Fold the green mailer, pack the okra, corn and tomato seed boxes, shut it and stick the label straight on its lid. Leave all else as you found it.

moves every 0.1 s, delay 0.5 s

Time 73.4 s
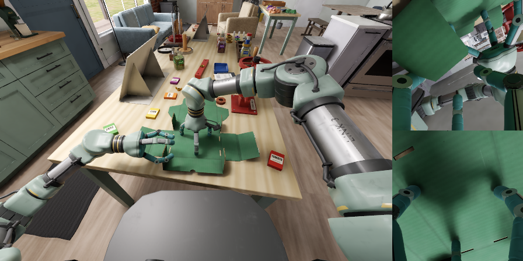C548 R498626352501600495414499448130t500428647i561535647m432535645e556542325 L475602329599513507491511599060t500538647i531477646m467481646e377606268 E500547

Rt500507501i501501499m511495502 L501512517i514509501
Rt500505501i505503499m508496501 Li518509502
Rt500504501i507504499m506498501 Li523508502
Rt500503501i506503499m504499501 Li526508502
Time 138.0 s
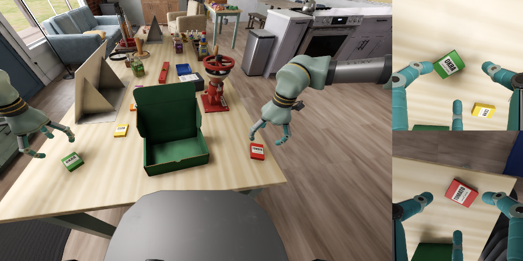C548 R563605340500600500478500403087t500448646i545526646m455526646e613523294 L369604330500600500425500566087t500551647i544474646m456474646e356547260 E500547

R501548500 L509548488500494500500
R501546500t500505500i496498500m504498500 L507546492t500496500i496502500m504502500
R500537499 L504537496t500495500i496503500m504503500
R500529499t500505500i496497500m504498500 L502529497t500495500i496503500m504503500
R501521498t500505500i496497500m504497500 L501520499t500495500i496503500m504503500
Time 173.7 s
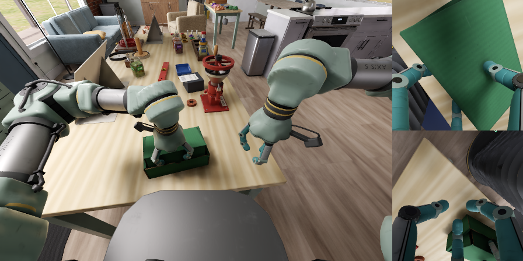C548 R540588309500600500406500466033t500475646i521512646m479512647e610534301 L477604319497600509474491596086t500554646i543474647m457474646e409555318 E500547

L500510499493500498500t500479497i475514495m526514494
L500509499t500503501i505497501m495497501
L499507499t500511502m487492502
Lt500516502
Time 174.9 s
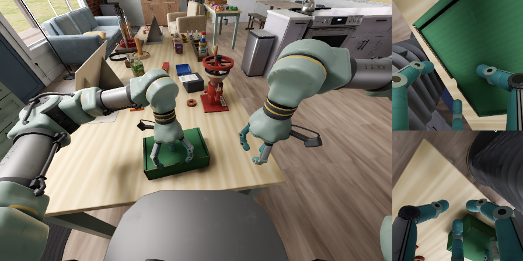C548 R540588310500600500406500466033t500475646i521512646m479512647e610534301 L478607317505598480474521594080t500542646i544475647m456474647e407562317 E500547

L499504499
L499501497t500521500
L500496495t500521499
L500491492
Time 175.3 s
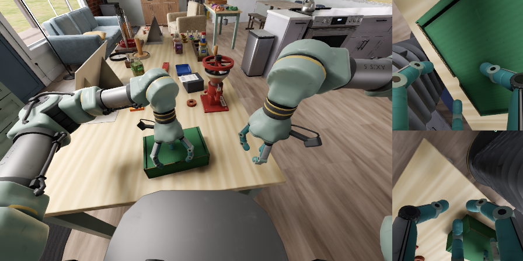C548 R540588310500600500406500466033t500475646i521512646m479512647e610534301 L478606317505598480474520594084t500548646i544475647m456474647e407562318 E500547

L500479494t500509499
L498467496t500499500i497501500m503502500
L478465501500499500500t500481501i490505500m510506500
L453473506502498501500t500480501i490506500m510506500
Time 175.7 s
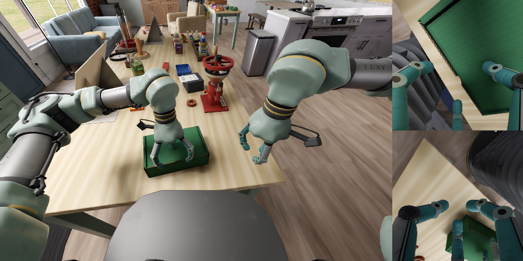C548 R540588310500600500406500466033t500475646i521512646m479512647e610534301 L478606317505598481474520595091t500558647i544475647m456474647e407562318 E500547

L430481510504496502500t500484501i490506500m510506500
L419486512506495502500t500491500i489506500m510506500e435482459
L415487512508494503500t500489500i490506500m510506500e436483453
L415488512509494503500t500488500i495503500m505503500e440485449
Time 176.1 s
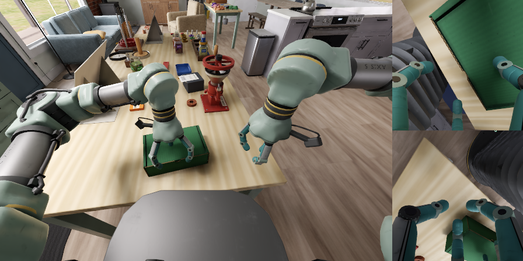C548 R540588309500600500406500466033t500475646i521512646m479512647e610534300 L478600314506598479474522594094t500566646i543475647m457475647e407557317 E500547

L416488512509493504500t500488500i496502500m504502500
L416488511509493504500t500497499i497502499m503502499
L416488512509493504500t500493498i488507496m512507496
L419488511508493503500t500495500i499500500m501500500
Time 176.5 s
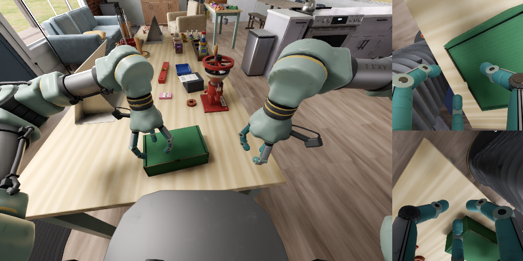C548 R540588309500600500406500466033t500475646i521512646m479512647e610534301 L458594318505598483470517594061t500546647i530483647m470483647e387551305 E500547

L439491508506495502500t500492498i492504497m507504497
L465494504504497502500t500500501i505497502m495497502
L486497501t500500501i504498501
hold
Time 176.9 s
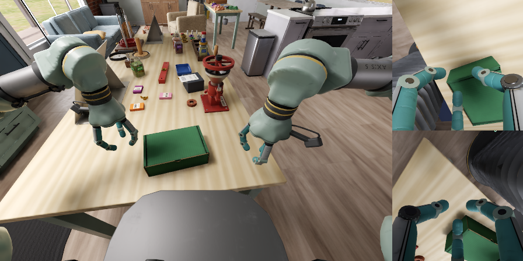C548 R540588309500600500406500466033t500475646i521512646m479512647e610534301 L432591323502600493463507593044t500534646i524486647m476486646e370547288 E500547

hold
hold
hold
hold
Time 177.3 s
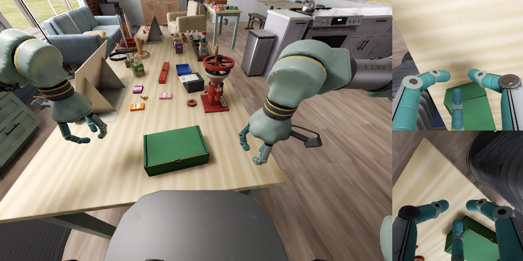C548 R540588309500600500406500466033t500475646i521512646m479512647e610534301 L413588326501600499458501591035t500529646i520488646m479488645e364545278 E500547

L502499499
L503499499
hold
L502498499
hold
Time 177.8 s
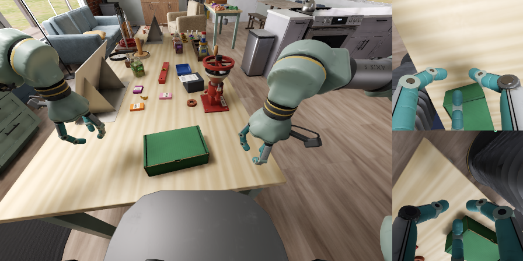C548 R540588309500600500406500466033t500475646i521512646m479512647e610534301 L413588326500600500458500591040t500529647i524486646m476486647e364545278 E500547

hold
B500501503
B500503513
L500499499 B500507528
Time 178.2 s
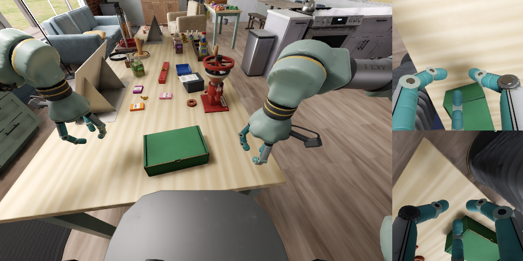C548 R540588309500600500406500466033t500475646i521512646m479512647e610534301 L413588326500600500458500591040t500529647i524486646m476486647e364545278 E500547

B500511544
B500515557
B499517566
B499518572
B499519575
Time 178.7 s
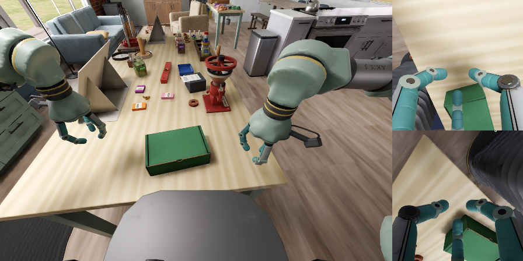C548 R540588309500600500406500466033t500475646i521512646m479512647e609534301 L413588326499600500458500591040t500529647i524486646m476486647e363545278 E500547

B499519574
B499517569
B499515560
B500512548
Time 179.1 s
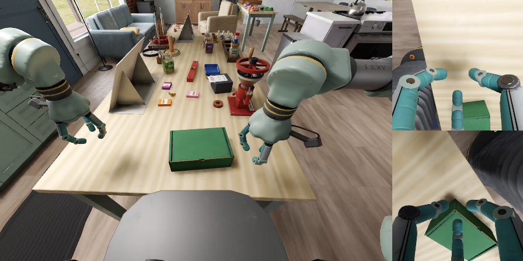C548 R540588309500600500406500466033t500475646i521512646m479512647e610534300 L413588326500600500458500591040t500529647i524486646m476486647e364545278 E500547

B500508533
B500504517
B501502509
B503502515
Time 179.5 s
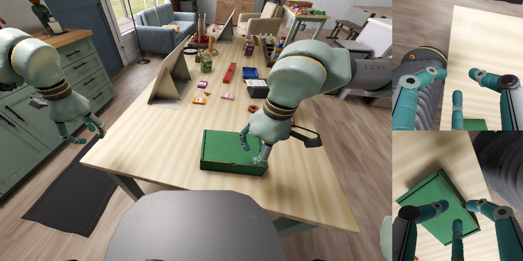C548 R541588309500600500406500466033t500475646i521512646m479512647e611534301 L413588326500600500458500591040t500529647i524486646m476486647e365545278 E500547

B505505531
B508508547
B510510559
B512511568
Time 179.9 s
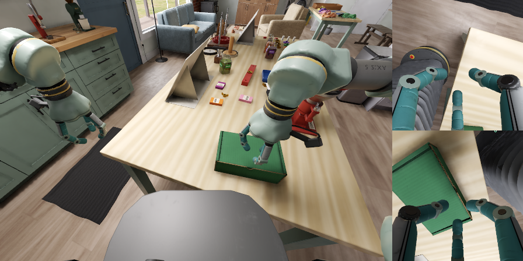C548 R541588309500600500406500466033t500475646i521512646m479512647e611534301 L414588326500600500458500591040t500529647i524486646m476486647e365545279 E500547

B512512574
B513513576
B512512575
B511512570
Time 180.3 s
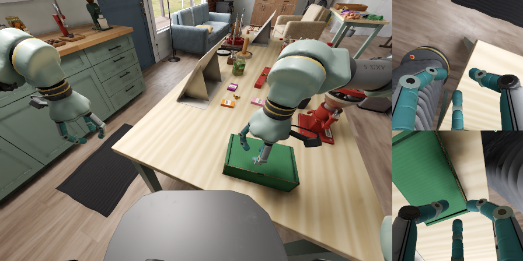C548 R540588310500600500406500466033t500475646i521512646m479512647e610534301 L413588326499600500458500591040t500529647i524486646m476486647e364545279 E500547

B510510561
B509508550
B506506536
B503504521
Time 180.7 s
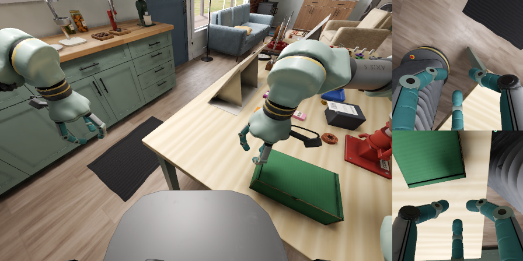C548 R540588309500600500406500466033t500475646i521512646m479512647e610534301 L413588326500600500458500591040t500529647i524486646m476486647e364545278 E500547

hold
hold
hold
hold
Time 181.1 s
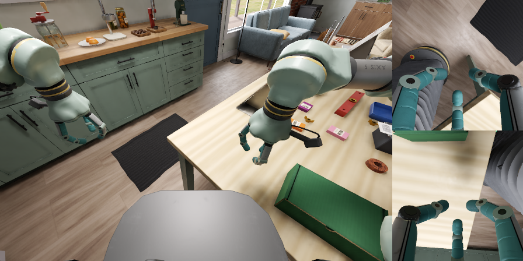C548 R541588309500600500406500466033t500475646i521512646m479512647e611534300 L413588326500600500458500591040t500529647i524486646m476486647e365545278 E500547

hold
hold
hold
hold
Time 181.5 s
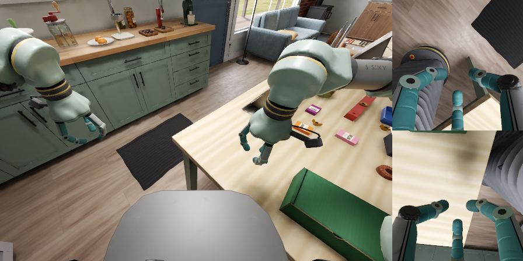C548 R540588309500600500406500466033t500475646i521512646m479512647e610534301 L413588326500600500458500591040t500529647i524486646m476486647e364545278 E500547

R522501506
R543503513
R562504519
R570505520500501499500
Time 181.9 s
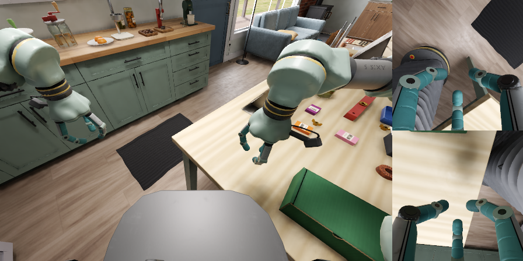C548 R540588309500600500406500466033t500475646i521512646m479512647e610534301 L413588326500600500458500591040t500529647i524486646m476486647e364545278 E500547

R571505520500503494500
R570505521501505488500
R569505521501507483500
R568504522501509480500
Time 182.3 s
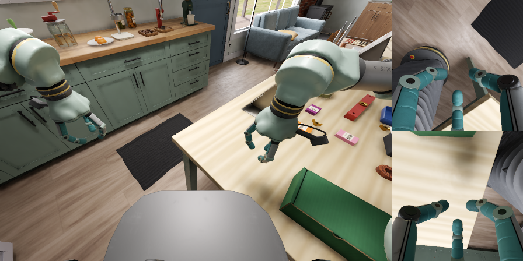C548 R550589313500600500406500466033t500475646i521512646m479512647e618535294 L413588326500600500458500591040t500529647i524486646m476486647e364545278 E500547

R568505522501510478500
R569505522502510477500
R569505522503510477500
R569505522504510477500e499491498
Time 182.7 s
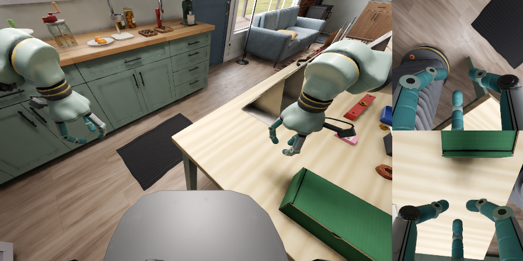C548 R572591320508600500405508470033t500475646i521512646m479512647e627536282 L413588326500600500458500591040t500529647i524486646m476486647e364545278 E500547

R569505521504509477500e498492500
R569505522505509477500
R569505522505508477500
R569505523506508477500
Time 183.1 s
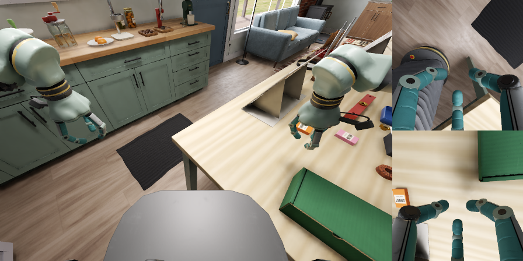C548 R594593327531595499407530480033t500475646i521512646m479512647e628534279 L413588326500600500458500591040t500529647i524486646m476486647e364545278 E500547

R569505523507508477500
R568505522507508477500
R568506522507507477500
R569506522508507477500
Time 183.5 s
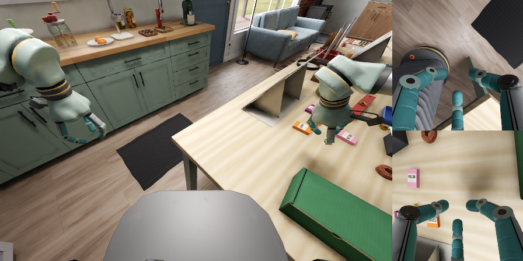C548 R616595334552586499415551491033t500475646i521512646m479512647e628533279 L413588326500600500458500591040t500529647i524486646m476486647e364545278 E500547

R569506522508506477500
R569506523509505477500
R568506523509505477500
R568506523509504477500
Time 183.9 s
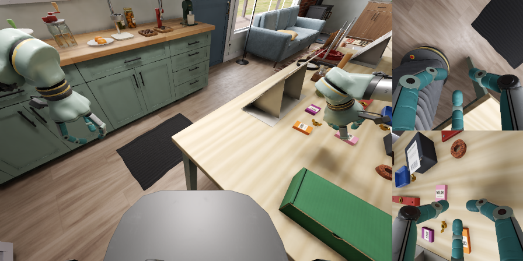C548 R638597341570571498429570501033t500475646i521512646m479512647e627535281 L413588326500600500458500591040t500529647i524486646m476486647e364545278 E500547

R568509522509503479500
R567513520508502482500
R560520515506501487500
R551526510
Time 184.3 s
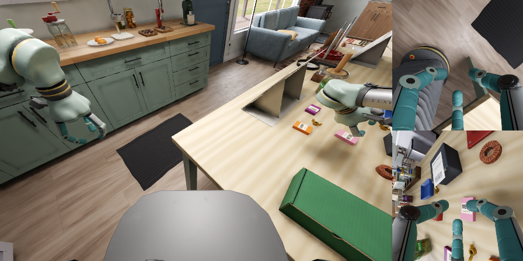C548 R661599347585552498448585512033t500475646i521512646m479512647e625539285 L413588326500600500458500591040t500529647i524486646m476486647e364545278 E500547

R538527504
R526524502
R515516500
hold
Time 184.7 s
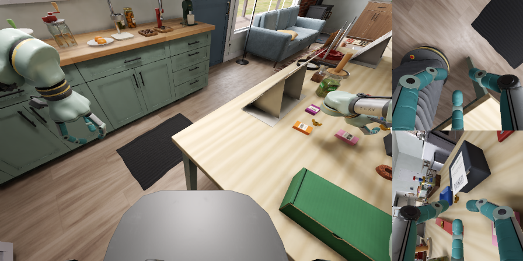C548 R682602354594534497467592520033t500475646i521512646m479512647e621549293 L413588326500600500458500591040t500529647i524486646m476486647e364545278 E500547

hold
hold
hold
R507500492
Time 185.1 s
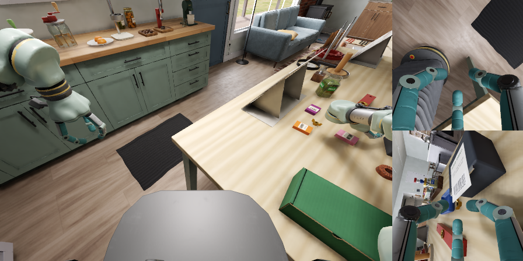C548 R693610355595531498470593522033t500475646i521512646m479512647e618560296 L413588326500600500458500591040t500529647i524486646m476486647e364545278 E500547

R515501486500499500500t500504500i497498500m504498500
R520502482i496498500m505497500
R519501484t500504500
R514500488501499500500t500504500i496498500m505497500
R509498492t500504500i496498500m505497500
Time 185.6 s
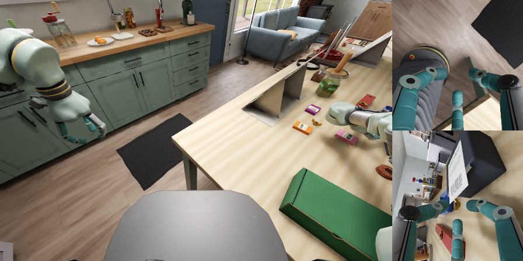C548 R694611355595532498470593522033t500475646i521512646m479512647e618561296 L413588326500600500458500591040t500529647i524486646m476486647e364545278 E500547

Rt500504500i496498500m505497500
Rt500504500i496498500m505497499
Rt500504500i496498500m505497499
Rt500504500i496497500m505497500
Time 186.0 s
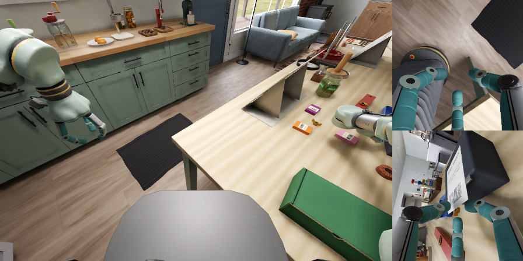C548 R699612351595532499469593521024t500480646i517510646m483510647e621561292 L413588326500600500458500591040t500529647i524486646m476486647e364545278 E500547

Rt500504500i496497500
Rt500505500i496497500m504498500
R498495499t500499500i496498500m504497500
R497492499i496498500
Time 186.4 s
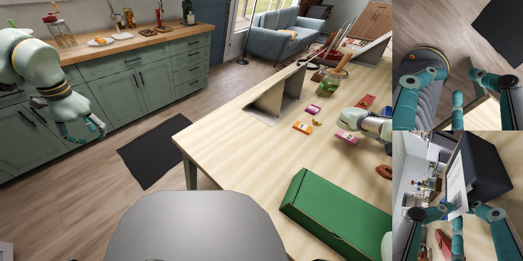C548 R701612350595532500469593522013t500485646i513508646m489506647e622561291 L413588326500600500458500591040t500529647i524486646m476486647e364545278 E500547

R496485501i495497500m503497499
R493479503t500510496i490495494m511494493
R490469505t500518491i481490485m520489484e499479504
R486461508t500523487i475487478m527485477
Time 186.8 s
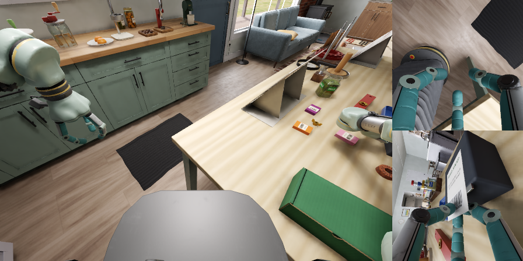C548 R701612350595532500469593522004t500488647i509505647m493505647e622561291 L413588326500600500458500591040t500529647i524486646m476486647e364545278 E500547

R481452511t500520488i476487480m526486478
R476446513499500500500
R469438510497499502500
R461433506494498505500
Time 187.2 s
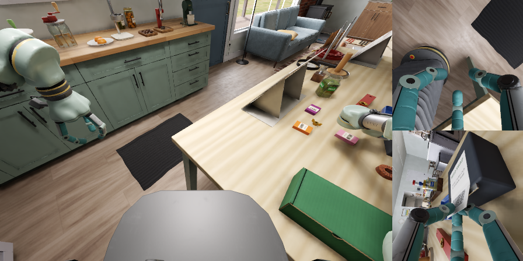C548 R700608350595532500469593522000t500489646i506502647m494502647e623557290 L413588326500600500458500591040t500529647i524486646m476486647e364545278 E500547

R449437502487494512500
R437446500481490518500
R426460500476486523500
R419473502475483525500
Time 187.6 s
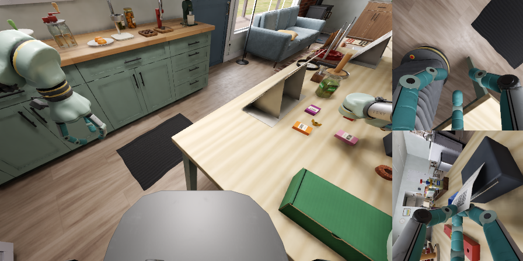C548 R694595354595532500469593521000t500491645i505502645m495502646e622547290 L413589326500600500458500591040t500529647i524486646m476486647e364545278 E500547

R416483502475481526500
R414489503476479526500
R414492502477477526500
R414493503479475526500
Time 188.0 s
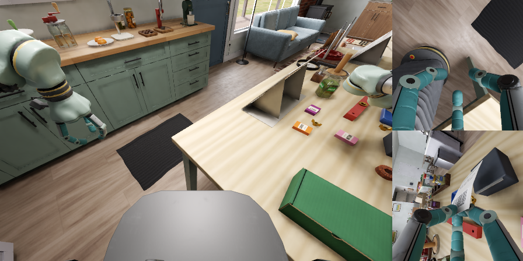C548 R679577356590544501456590507000t500491645i505502645m495502646e622530286 L413589326500600500458500591040t500529647i524486646m476486647e364545278 E500547

R414494502481474526500
R414494503483472526500
R415494502485471525500
R415495502487470525500
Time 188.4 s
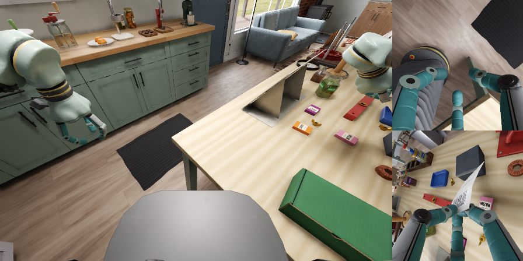C548 R653572357574567503436572474000t500491645i505502645m495502646e619520285 L413589326500600500458500591040t500529647i524486646m476486647e364545278 E500547

R416495502489469525500
R416495502491469525500
R417495502493468525500
R417495502496468524500
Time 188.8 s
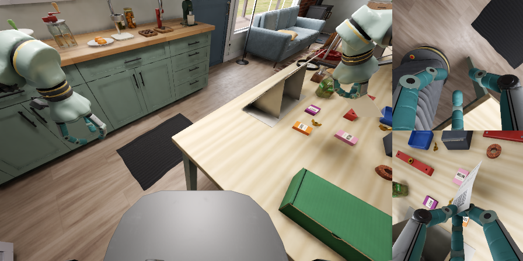C548 R625571358552585505432545442000t500491645i505502645m495502646e615515287 L413589326500600500458500591040t500529647i524486646m476486647e364545278 E500547

R416496501499467524500
R416497500501467524500
R417498498503467524500
R417500497505467524500
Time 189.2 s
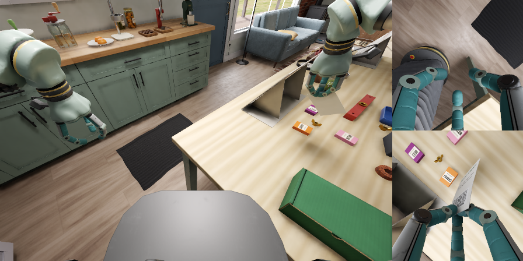C548 R598570359526596507447520417000t500491645i505502645m495502646e611515290 L413589326500600500458500591040t500529647i524486646m476486647e364545278 E500547

R417501495508468524500
R417503494510468524500
R417504492512469524500
R417505491514470524500
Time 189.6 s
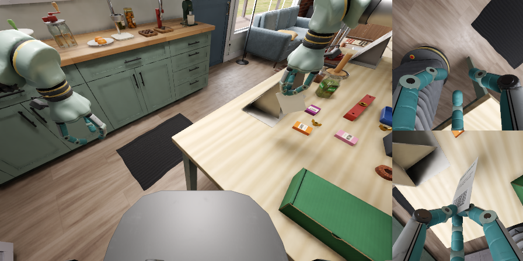C548 R571570360498600509476508403000t500491645i505502645m495502646e609518295 L413589326500600500458500591040t500529647i524486646m476486647e364545278 E500547

R417505490517471524500
R417506489519472524500
R417506489521473524500
R417507489522475524500
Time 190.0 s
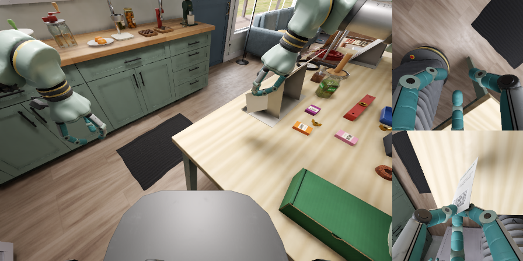C548 R544570359470595510509514401000t500491645i505502645m495502646e607526300 L413589326500600500458500591040t500529647i524486646m476486647e364545278 E500547

R417507489524476524500
R417508489526478524500
R417508489528480523500
R416507489529482523500
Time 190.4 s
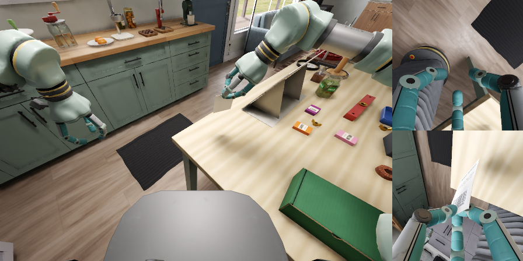C548 R517572356444582511534535413000t500491645i505502645m495502646e604537306 L413589326500600500458500591040t500529647i524486646m476486647e364545278 E500547

R416507489530484523500
R420506489529486522500
R442504491522491517500
R468502494513495510500
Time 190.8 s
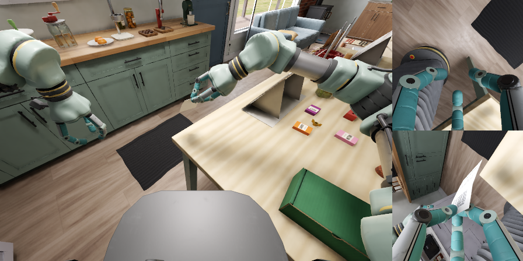C548 R490574353423562512542564436000t500491645i505502645m495502646e595551313 L413589326500600500458500591040t500529647i524486646m476486647e364545278 E500547

hold
hold
hold
hold
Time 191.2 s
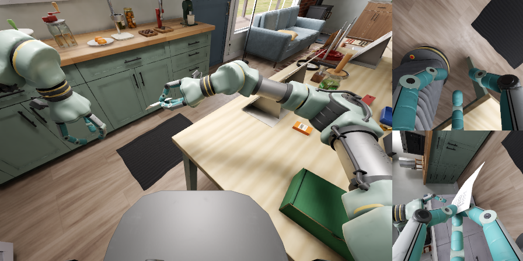C548 R463576350408538512532589467000t500491645i505502645m495502646e581566319 L413589326500600500458500591040t500529647i524486646m476486647e364545278 E500547

R500499499
hold
hold
R502498498
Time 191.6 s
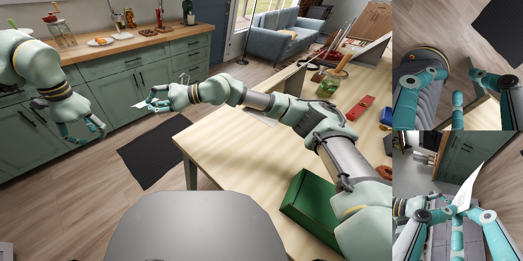C548 R458576349406532512528593475000t500491645i505502645m495502646e580569319 L413589326500600500458500591040t500529647i524486646m476486647e364545278 E500547

hold
hold
hold
hold
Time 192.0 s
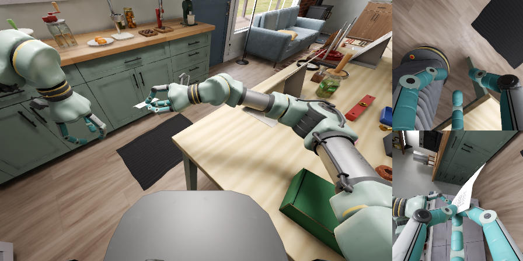C548 R458576349406532512528593475000t500491645i505502645m495502646e579569319 L413589326500600500458500591040t500529647i524486646m476486647e364545278 E500547

B500500497
B499501490
B499502483
B498503475
B498503469
B497503462
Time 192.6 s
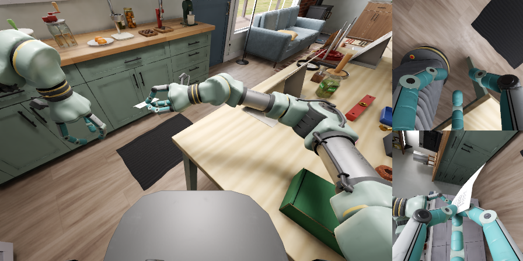C548 R458576349406532513528593475000t500491645i505502645m495502646e580569319 L413589326500600500458500591040t500529647i524486646m476486647e364545278 E500547

B497504455
B496505449
B495506443
B495506438
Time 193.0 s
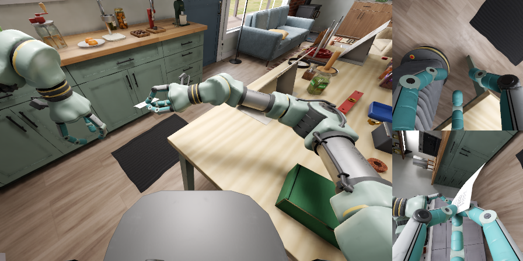C548 R458576349406532513528593475000t500491645i505502645m495502646e580569319 L413589326500600500458500591040t500529647i524486646m476486647e364545278 E500547

B495507432
B495507428
B495507424
B495508420
